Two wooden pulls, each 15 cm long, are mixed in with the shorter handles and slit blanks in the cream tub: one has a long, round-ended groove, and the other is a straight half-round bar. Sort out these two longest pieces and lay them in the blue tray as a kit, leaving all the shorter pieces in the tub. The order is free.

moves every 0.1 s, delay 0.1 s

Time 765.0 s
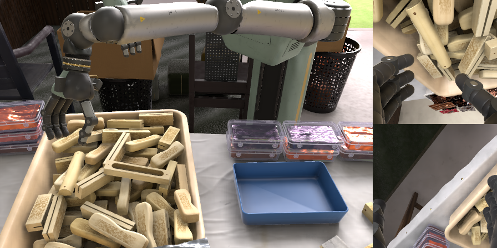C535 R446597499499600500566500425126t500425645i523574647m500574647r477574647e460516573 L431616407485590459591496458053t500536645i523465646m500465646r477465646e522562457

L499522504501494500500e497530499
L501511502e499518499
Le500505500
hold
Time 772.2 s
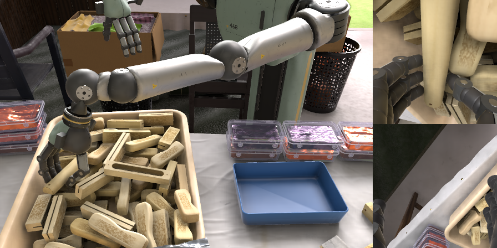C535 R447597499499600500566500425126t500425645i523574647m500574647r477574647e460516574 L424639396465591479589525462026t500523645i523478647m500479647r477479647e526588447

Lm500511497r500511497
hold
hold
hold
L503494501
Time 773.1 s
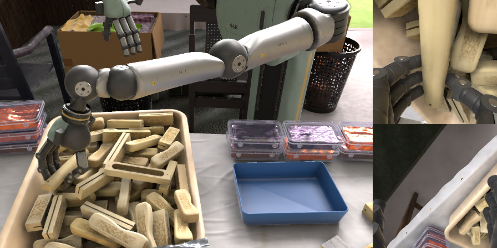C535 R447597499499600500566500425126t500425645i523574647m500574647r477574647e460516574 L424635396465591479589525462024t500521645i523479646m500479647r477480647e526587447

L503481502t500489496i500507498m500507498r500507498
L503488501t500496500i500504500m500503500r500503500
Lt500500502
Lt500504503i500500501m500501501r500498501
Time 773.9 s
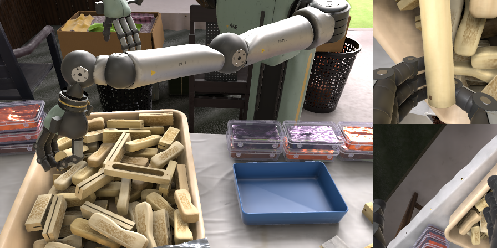C535 R447597499499600500566500425126t500425645i523574647m500574647r477574647e460516574 L424628396465591479589525462002t500508642i523489645m500489645r477489645e526583447

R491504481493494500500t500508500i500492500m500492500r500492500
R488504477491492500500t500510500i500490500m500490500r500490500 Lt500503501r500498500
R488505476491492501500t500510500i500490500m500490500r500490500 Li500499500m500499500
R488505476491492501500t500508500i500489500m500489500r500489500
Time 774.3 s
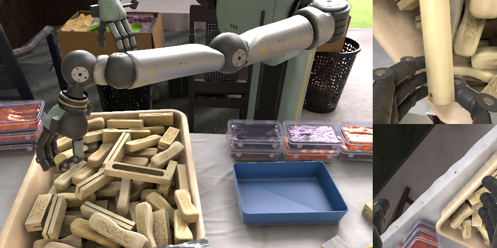C535 R443599492500600492572494431115t500432645i523565647m500565647r477565647e458519572 L424628396465591479589525462010t500514644i523486646m500487646r477486646e526583447

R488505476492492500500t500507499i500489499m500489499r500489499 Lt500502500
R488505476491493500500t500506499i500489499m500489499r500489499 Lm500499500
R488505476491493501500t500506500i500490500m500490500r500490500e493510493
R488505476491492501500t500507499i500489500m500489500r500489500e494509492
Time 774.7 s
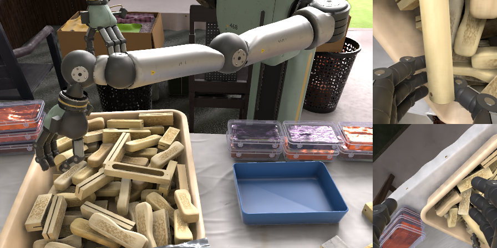C535 R437601481501598480579487441093t500441645i523552646m500552646r477552646e454523570 L424628396465591479589525462012t500516644i523486646m500486646r477485646e526583447

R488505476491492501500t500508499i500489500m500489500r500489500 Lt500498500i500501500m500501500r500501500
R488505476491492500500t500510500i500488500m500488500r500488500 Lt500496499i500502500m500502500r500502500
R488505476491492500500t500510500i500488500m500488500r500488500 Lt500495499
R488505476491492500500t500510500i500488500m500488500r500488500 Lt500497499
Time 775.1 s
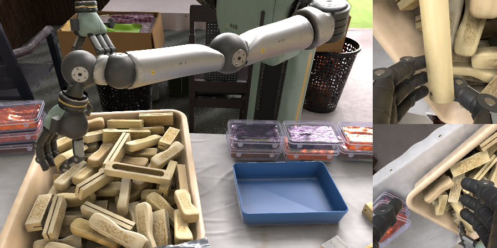C535 R431604470504595468586480453073t500449645i523539646m500539646r477539646e452527567 L424628396465591479589525462011t500515644i523486646m500486646r477486646e526583447

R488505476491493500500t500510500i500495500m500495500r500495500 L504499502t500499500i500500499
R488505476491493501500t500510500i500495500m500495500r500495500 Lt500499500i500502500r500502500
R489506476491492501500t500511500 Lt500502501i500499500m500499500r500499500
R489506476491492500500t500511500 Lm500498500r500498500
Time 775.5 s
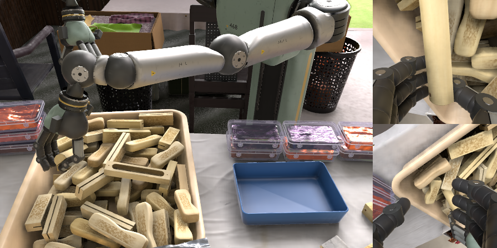C535 R425606459508590457591475466053t500460645i523530647m500530647r477530647e448534563 L424628396465591479589525462008t500513643i523487646m500487646r477487646e526584447

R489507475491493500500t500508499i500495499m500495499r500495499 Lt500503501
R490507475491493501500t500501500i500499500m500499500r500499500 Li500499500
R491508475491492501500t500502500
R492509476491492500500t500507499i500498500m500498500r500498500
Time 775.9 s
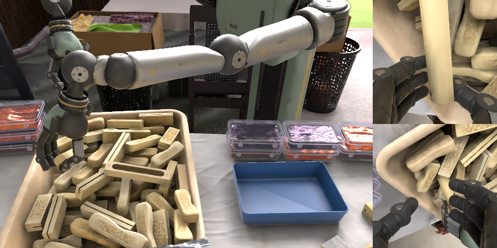C535 R420609448514584447594472480039t500469645i523526646m500526646r477526646e446541557 L424628396465591479589525462012t500515644i523486646m500485646r477486646e526584447

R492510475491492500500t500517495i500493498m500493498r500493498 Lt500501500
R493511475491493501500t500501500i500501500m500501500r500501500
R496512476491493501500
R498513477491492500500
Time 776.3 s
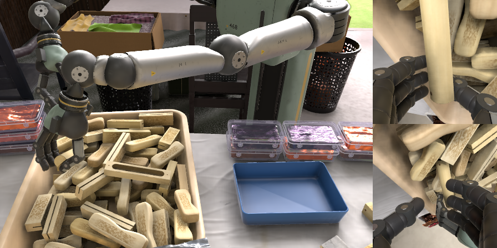C535 R416614437520577439595471495027t500478643i523523645m500523645r477523645e445550549 L424628396465591479589525462013t500516645i523485646m500485646r477485646e526584447

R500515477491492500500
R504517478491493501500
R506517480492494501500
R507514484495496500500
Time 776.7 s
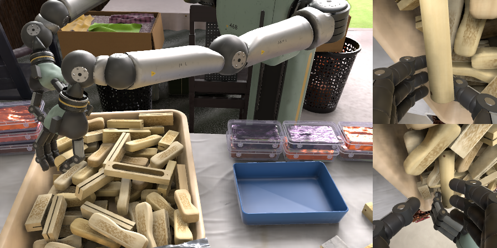C535 R416621427528568433595471510037t500472645i523527646m500527646r477527646e446561541 L424628396465591479589525462013t500516645i523485646m500485646r477485646e526584447

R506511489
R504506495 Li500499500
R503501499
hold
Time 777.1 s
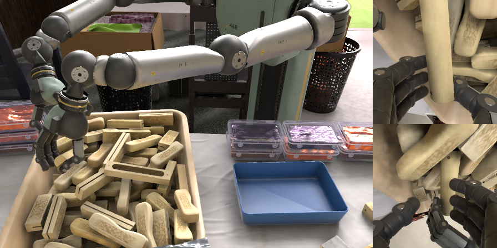C535 R418626421531566431595472515038t500471645i523527646m500527646r477527646e448567535 L424628396465591479589525462013t500516645i523485646m500485646r477485646e526584447

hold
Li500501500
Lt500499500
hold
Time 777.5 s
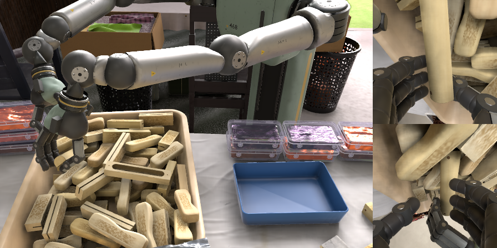C535 R418626421531565431595472515038t500471645i523527646m500527646r477527646e447567535 L424628396465591479589525462013t500516645i523485646m500485646r477485646e526584447

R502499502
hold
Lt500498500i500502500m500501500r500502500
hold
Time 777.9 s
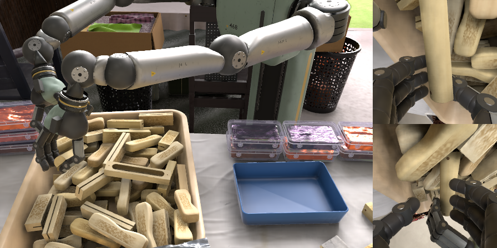C535 R418626421530565431595472515038t500471645i523527646m500527646r477527646e447567536 L424628396465591479589525462013t500516645i523485646m500485646r477485646e526584447

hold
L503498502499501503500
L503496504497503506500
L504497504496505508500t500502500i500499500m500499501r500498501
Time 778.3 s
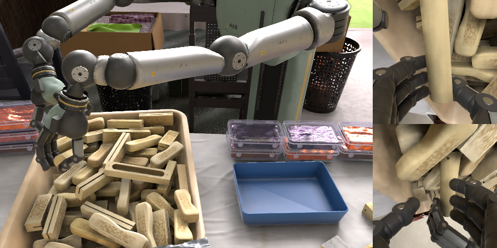C535 R418626421531565431595472515038t500471645i523527646m500527646r477527646e447567536 L424628396464591478589526462011t500514645i523486647m500486646r477487646e526587447

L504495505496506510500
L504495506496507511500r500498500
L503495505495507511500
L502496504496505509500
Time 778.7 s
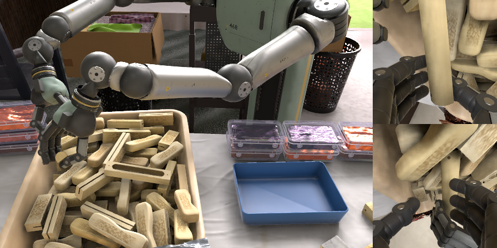C535 R418626421531565431595472515038t500471645i523527646m500527646r477527646e447567536 L425626398449583477581536453013t500516645i523485647m500485647r477486647e531606447

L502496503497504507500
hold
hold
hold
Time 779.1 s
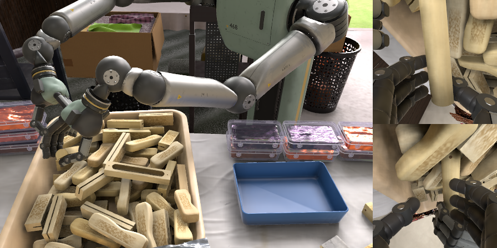C535 R418626421530565431595472515038t500471645i523527646m500527646r477527646e447567536 L425625399440576476574541446014t500516645i523485647m500485647r477485646e534613448

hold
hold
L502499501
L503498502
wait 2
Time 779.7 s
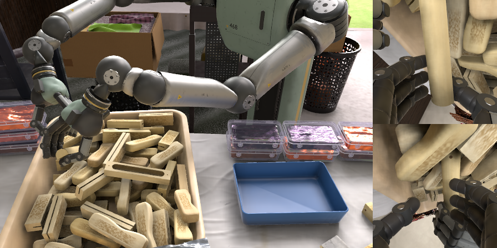C535 R418626421530565431595472515038t500471645i523527646m500527646r477527646e447567536 L426624399440576476574541446014t500516645i523485647m500485647r477485646e534614448

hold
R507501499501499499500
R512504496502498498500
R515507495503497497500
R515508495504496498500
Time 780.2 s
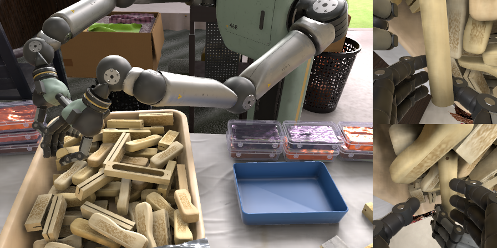C535 R420627420533566432594470516038t500471645i523527646m500527646r477527646e448568534 L426624399440576476574541446014t500516645i523485647m500485647r477485646e534614448

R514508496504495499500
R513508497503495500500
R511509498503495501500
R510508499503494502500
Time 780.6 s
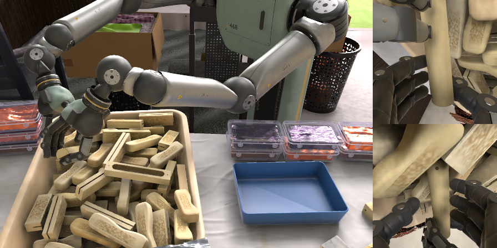C535 R425631418538569438592467520038t500471645i523527646m500527646r477527646e453571527 L426624399440576476574541446014t500516645i523485647m500485647r477485646e534614448

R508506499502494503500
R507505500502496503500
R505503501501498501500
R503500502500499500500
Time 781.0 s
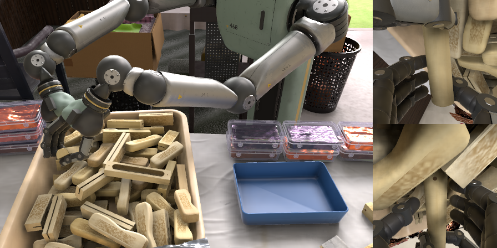C535 R428635417540572444591469526038t500471645i523527646m500527646r477527646e458574520 L426624399440576476574541446014t500516645i523485647m500485647r477485646e534614448

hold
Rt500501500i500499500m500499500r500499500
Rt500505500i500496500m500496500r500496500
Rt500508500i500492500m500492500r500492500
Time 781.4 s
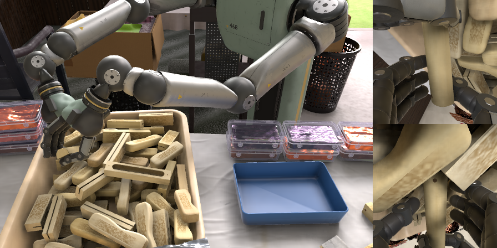C535 R428635417541572445591469527037t500472645i523527646m500527646r477527646e459576519 L426624399440576476574541446014t500516645i523485647m500485647r477485646e534614448

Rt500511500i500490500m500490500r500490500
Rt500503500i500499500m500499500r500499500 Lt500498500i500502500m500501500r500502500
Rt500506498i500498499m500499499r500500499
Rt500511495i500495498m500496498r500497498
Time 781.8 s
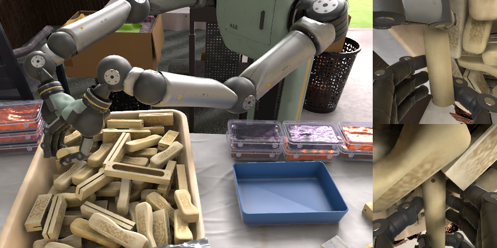C535 R428635417541572445591469527027t500477645i523522647m500521647r477521647e459576520 L426624399440576476574541446013t500516645i523485647m500485647r477486646e534614448

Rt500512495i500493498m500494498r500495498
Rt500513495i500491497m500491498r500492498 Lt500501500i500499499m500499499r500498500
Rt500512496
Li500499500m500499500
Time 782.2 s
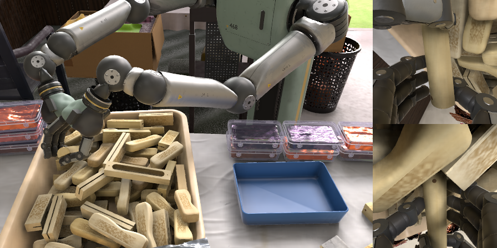C535 R428635417541572445591469527024t500479644i523522646m500521646r477521646e459576519 L426624399440576476574541446012t500515645i523486646m500486646r477486646e534614448

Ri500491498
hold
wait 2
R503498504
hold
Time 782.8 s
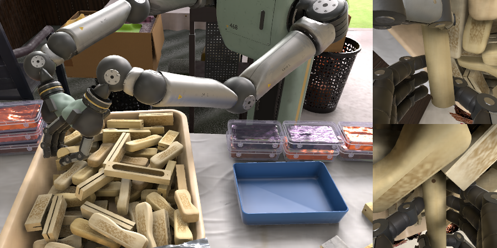C535 R428635417541572445591469527024t500479644i523521646m500521646r477520646e459576520 L426624399440576476574541446014t500516645i523485647m500485647r477485646e534614448

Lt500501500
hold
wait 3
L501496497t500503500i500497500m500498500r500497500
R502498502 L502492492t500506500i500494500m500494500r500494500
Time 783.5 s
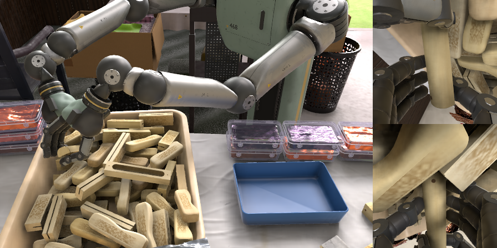C535 R428635417541573445591469527024t500479644i523521646m500520646r477520646e458575520 L426624399440576476574541446015t500517645i523485647m500485647r477485646e534614448

R502496500 L502488487t500509500i500491500m500491500r500491500
R503493499 L502485482t500511500i500489500m500489500r500489500
R503487498 L503479471i500492500
R504479499 L505472461499502501500
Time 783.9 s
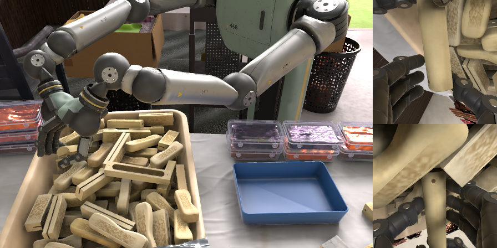C535 R428634417541572445591469527024t500479644i523521646m500520646r477520646e459575519 L426620393440576476574541446030t500524645i523477647m500477647r477477646e533608445

R507469501500500499500 L512473455495505504500
R511462504499501497500 L519479455492509507500
R522463504498502492500 L523483455490511509500
R533468503497502486500 L526483459489512511500
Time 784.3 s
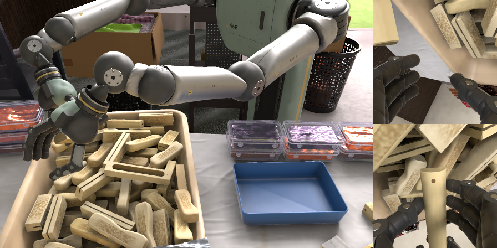C535 R431622416542571444591467527024t500479644i523521646m500520646r477520646e458567521 L430610374435572476567541438040t500530645i523472647m500472647r477472646e536597436

R537476502496501482500 L531484465490512512500
R537481501496501482500 L537482471492511513500
R538485500497501482500 L543479479495510514500
R538486500497501481500 L548477488498510514500
